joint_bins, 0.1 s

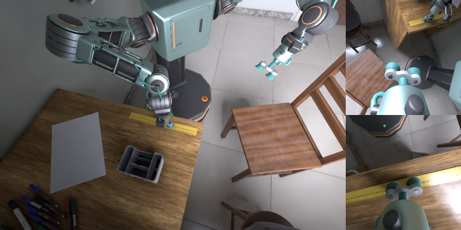R joints 139 42 35 122 57 -20 24, 449 -308 4, 0 0 -100, 71 71 0, 40. L joints 146 18 39 95 13 -55 114, 536 64 200, -4 -47 -88, -98 -15 13, 40. Torso joints 444. Camera 760 -402 663, -44 19 -88, 47 88 -5

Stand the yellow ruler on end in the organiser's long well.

128 128 128 128 128 128 128 255 128 128 128 128 128 128 128 255 128
